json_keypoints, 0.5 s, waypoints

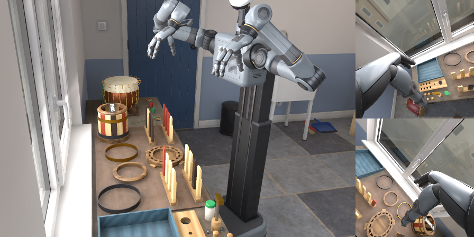R 484 -59 634, 0 0 -100, 100 0 0, 96, tips 17 -13 122, 29 106 123, 6 107 125, -18 107 121. L 470 417 672, 0 0 -100, -100 0 0, 96, tips 17 13 122, 29 -106 123, 6 -107 125, -18 -107 121. Base. Camera 1245 1326 980, -48 -78 -40, -86 51 3
{"right": {"points": [484.3, -58.9, 753.6, 426.0, -59.1, 633.8, 542.0, -59.0, 633.5], "thumb": [16.8, -12.7, 121.9], "index": [29.1, 106.0, 123.5], "middle": [5.6, 107.0, 124.6], "ring": [-18.0, 106.8, 121.1]}, "left": {"points": [470.0, 417.0, 791.7, 411.5, 416.8, 671.9, 527.5, 416.8, 671.5], "thumb": [16.9, 12.7, 121.9], "index": [29.1, -106.0, 123.5], "middle": [5.6, -106.9, 124.6], "ring": [-18.0, -107.0, 121.0]}, "base": [0.0, 0.0, 0.000]}

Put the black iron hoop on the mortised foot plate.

{"right": {"points": [481.8, -59.6, 754.3, 423.9, -59.7, 634.3, 539.9, -59.7, 634.3]}, "left": {"points": [467.2, 415.7, 793.0, 409.2, 415.6, 673.0, 525.2, 415.6, 673.0]}, "base": [22.0, -2.5, -0.226]}
